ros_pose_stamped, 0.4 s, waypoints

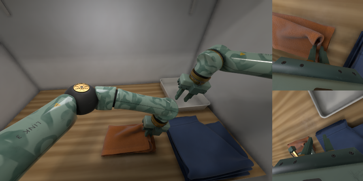R 523 -222 974, 12 17 -98, -15 -97 -18, 35. L 419 -63 819, -1 26 -97, 4 -97 -26, 13. Base. Head 0 40. Camera 181 0 1311, 76 0 -65, 0 -100 0
right_pose: {position: {x: 0.5230, y: -0.2215, z: 0.9736}, orientation: {x: -0.991, y: 0.081, z: -0.051, w: 0.089}}
right_gripper: {position: 0.0350}
left_pose: {position: {x: 0.4190, y: -0.0632, z: 0.8195}, orientation: {x: -0.991, y: -0.021, z: 0.004, w: 0.129}}
left_gripper: {position: 0.0125}
base: {forward: 0.0000, left: 0.0000, turn_left: 0.000}
head: {pan: -0.001, tilt: 0.701}

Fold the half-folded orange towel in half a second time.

right_pose: {position: {x: 0.5229, y: -0.2213, z: 0.9737}, orientation: {x: -0.991, y: 0.081, z: -0.051, w: 0.089}}
left_pose: {position: {x: 0.4198, y: -0.0672, z: 0.8120}, orientation: {x: -0.991, y: -0.022, z: 0.005, w: 0.134}}
left_gripper: {position: 0.0080}
base: {forward: 0.0000, left: 0.0001, turn_left: 0.000}
head: {pan: -0.003, tilt: 0.701}
